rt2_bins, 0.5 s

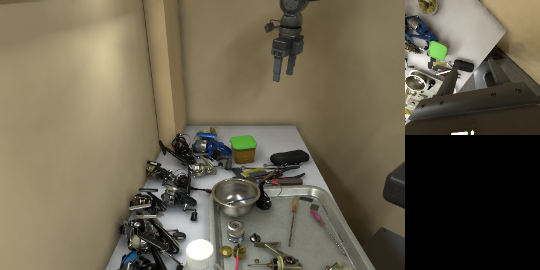R 505 200 1022, 12 -2 -99, 14 -99 4, 73. Camera -125 1036 1295, 71 -56 -43, -63 -78 -5

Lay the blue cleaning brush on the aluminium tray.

0 77 217 99 136 118 173 200
